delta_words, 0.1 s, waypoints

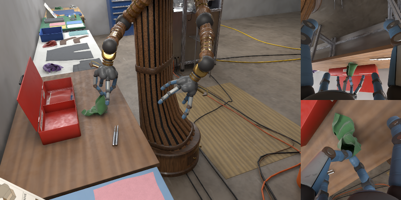R -295 623 1151, -24 97 -8, 91 25 32, 0, tips 0 -9 175, 116 0 177, 0 7 174, -115 0 177. L 109 655 1086, -57 82 7, 48 40 -78, 195, tips 0 109 179, 110 0 179, 0 -110 179, -110 0 179. Base. Camera 1599, -2 51 86, 100 3 0

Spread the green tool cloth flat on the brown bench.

R right 50 down 40 away 20 tipnear 1 ccw 1 tipleft 2t500507496i500500500m500488492r500500500 L left 1t500500500i500500500m500500500r500500500 B500500500
